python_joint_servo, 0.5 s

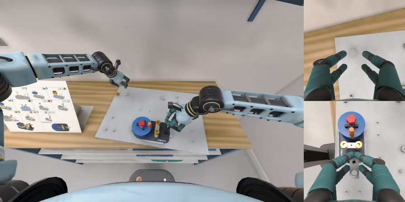R joints 91 63 -101 136 -94 56 -99, 355 -88 134, 9 45 -89, 99 -15 2, 0, tips 19 -6 130, 19 7 131, -19 18 131, -19 -19 131. L joints 111 38 -124 88 -88 48 -55, 615 189 144, 41 -11 -91, -26 -96 0, 35, tips 18 26 131, 19 -26 131, -19 -26 131, -19 26 131. Torso joints 747. Base. Head 0 52. Camera 129 0 581, 62 0 -78, 0 -100 0
right.servo_j([1.580, 1.101, -1.754, 2.375, -1.645, 0.975, -1.732])
right.gripper.move(0.000)
right.move_thumb(0.019, -0.006, 0.130)
right.move_index(0.019, 0.007, 0.131)
right.move_middle(-0.019, 0.018, 0.131)
right.move_ring(-0.019, -0.019, 0.131)
left.servo_j([1.930, 0.666, -2.171, 1.545, -1.529, 0.845, -0.961])
left.gripper.move(0.035)
left.move_thumb(0.018, 0.026, 0.131)
left.move_index(0.019, -0.026, 0.131)
left.move_middle(-0.019, -0.026, 0.131)
left.move_ring(-0.019, 0.026, 0.131)
torso.move(0.747)
base.move(0.000, 0.000, 0.000)
head.move(0.001, 0.899)

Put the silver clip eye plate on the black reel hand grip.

right.servo_j([1.567, 1.085, -1.759, 2.394, -1.674, 0.961, -1.698])
right.move_thumb(0.019, -0.004, 0.129)
right.move_index(0.019, 0.003, 0.129)
right.move_middle(-0.019, 0.014, 0.130)
right.move_ring(-0.019, -0.013, 0.129)
left.move_index(0.019, -0.025, 0.131)
